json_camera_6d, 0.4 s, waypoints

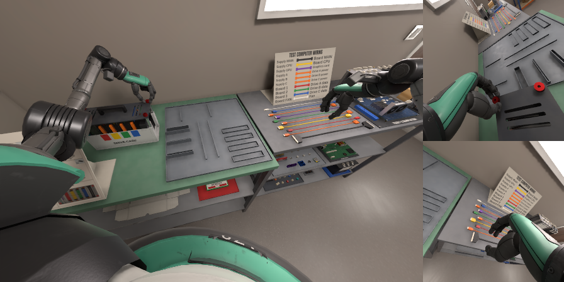R 436 -107 523, 2 65 76, 2 -76 65, 28, tips 15 25 124, 24 68 125, 7 68 125, -10 40 66, -21 39 60. L -306 -198 678, -1 64 77, -91 32 -27, 13, tips 17 -29 125, 24 -56 125, 6 -59 125, -10 -42 56, -22 -41 51. Base. Head 17 49. Camera 572, -1 -64 -77
{"right": {"position": [0.436, -0.107, 0.523], "rotation": [-1.000, -0.004, 0.023, 0.018, -0.763, 0.646], "gripper": 0.028, "thumb": [0.015, 0.025, 0.124], "index": [0.024, 0.068, 0.125], "middle": [0.007, 0.068, 0.125], "ring": [-0.010, 0.040, 0.066], "little": [-0.021, 0.039, 0.060]}, "left": {"position": [-0.306, -0.198, 0.678], "rotation": [0.417, 0.701, -0.578, -0.909, 0.315, -0.273], "gripper": 0.013, "thumb": [0.017, -0.029, 0.125], "index": [0.024, -0.056, 0.125], "middle": [0.006, -0.059, 0.125], "ring": [-0.010, -0.042, 0.056], "little": [-0.022, -0.041, 0.051]}, "base": [0.000, 0.000, 0.000], "head": [0.288, 0.849]}

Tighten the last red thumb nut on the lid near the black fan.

{"right": {"position": [0.436, -0.107, 0.524], "rotation": [-1.000, -0.004, 0.023, 0.018, -0.762, 0.647], "gripper": 0.028, "thumb": [0.015, 0.025, 0.124], "index": [0.024, 0.067, 0.125], "middle": [0.007, 0.068, 0.126], "ring": [-0.010, 0.040, 0.066], "little": [-0.021, 0.039, 0.059]}, "left": {"position": [-0.305, -0.200, 0.676], "rotation": [0.800, 0.466, -0.378, -0.600, 0.612, -0.516], "gripper": 0.027, "thumb": [0.015, -0.023, 0.124], "index": [0.024, -0.067, 0.125], "middle": [0.006, -0.066, 0.125], "ring": [-0.010, -0.041, 0.060], "little": [-0.022, -0.041, 0.054]}, "base": [0.000, 0.000, 0.000], "head": [0.287, 0.847]}
